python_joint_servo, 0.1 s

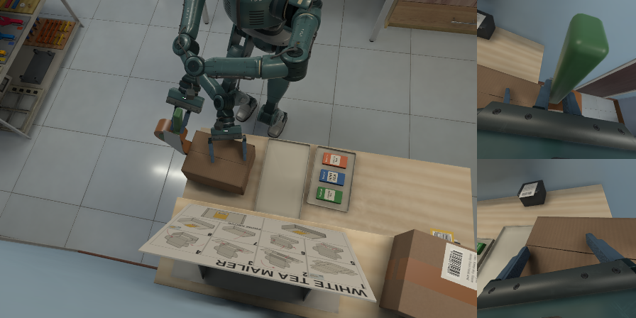R joints 69 -12 -77 56 -155 46 47, 614 219 129, 70 46 -54, 55 -83 0, 110. L joints 106 20 -97 84 -127 72 94, 658 68 310, 82 6 -58, 25 -94 25, 22. Torso joints 348. Base. Camera 923 538 1228, -28 -24 -93, -52 85 -7
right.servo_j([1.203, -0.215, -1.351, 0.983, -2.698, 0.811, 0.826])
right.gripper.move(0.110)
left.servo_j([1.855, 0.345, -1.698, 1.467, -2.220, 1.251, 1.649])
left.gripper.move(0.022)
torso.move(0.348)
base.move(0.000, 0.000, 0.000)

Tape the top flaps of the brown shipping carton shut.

right.servo_j([1.198, -0.226, -1.357, 0.948, -2.672, 0.812, 0.807])
left.servo_j([1.845, 0.423, -1.679, 1.533, -2.240, 1.215, 1.687])
left.gripper.move(0.000)
